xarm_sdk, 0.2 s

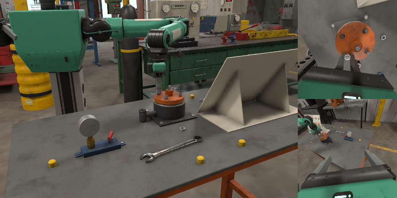R 444 -81 336, 47 70 -53, 82 -58 -4, 110. L 433 498 108, 1 0 -100, 100 -5 1, 18. Base. Camera 1394 374 426, -94 8 -35, 9 100 -2
right.set_servo_cartesian([444.4, -81.2, 336.3, -175.5, -57.9, 50.9])
right.set_gripper_position(850)
left.set_servo_cartesian([433.1, 498.1, 108.3, 179.4, 0.1, 87.0])
left.set_gripper_position(140)
base.move(0.0, 0.0, 0.0)

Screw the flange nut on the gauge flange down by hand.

right.set_servo_cartesian([444.5, -81.2, 336.2, -175.5, -57.8, 50.9])
left.set_servo_cartesian([432.0, 498.0, 108.0, 179.8, -0.2, 58.5])
left.set_gripper_position(101)
base.move(-0.1, -0.2, 0.0)
